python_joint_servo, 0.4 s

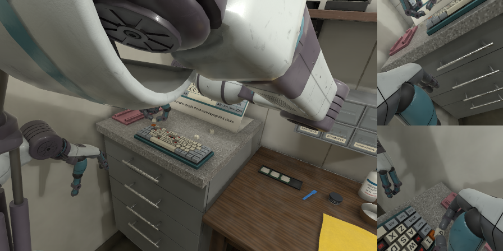R joints 69 30 -79 100 81 -57 -29, 562 86 919, 0 -2 -100, -3 100 -2, 3, tips 24 40 133, 27 73 135, 8 54 90. L joints -30 19 -9 137 -5 -60 22, 292 200 782, 2 2 -100, -100 1 -2, 119, tips 22 14 152, 30 -130 154, 6 -130 154. Torso joints 560. Base. Camera -162 -305 1332, 84 28 -47, 35 -93 7
right.servo_j([1.200, 0.523, -1.379, 1.743, 1.406, -1.003, -0.511])
right.gripper.move(0.003)
right.move_thumb(0.024, 0.040, 0.133)
right.move_index(0.027, 0.073, 0.135)
right.move_middle(0.008, 0.054, 0.090)
left.servo_j([-0.524, 0.332, -0.149, 2.396, -0.089, -1.044, 0.378])
left.gripper.move(0.119)
left.move_thumb(0.022, 0.014, 0.152)
left.move_index(0.030, -0.130, 0.154)
left.move_middle(0.006, -0.130, 0.154)
torso.move(0.560)
base.move(0.000, 0.000, 0.000)

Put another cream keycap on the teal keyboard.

right.servo_j([1.086, 0.616, -1.326, 1.940, 1.042, -0.971, -0.001])
right.gripper.move(0.001)
right.move_thumb(0.024, 0.042, 0.132)
right.move_index(0.027, 0.072, 0.135)
left.servo_j([-0.522, 0.331, -0.149, 2.395, -0.090, -1.046, 0.378])
left.move_thumb(0.021, 0.014, 0.152)
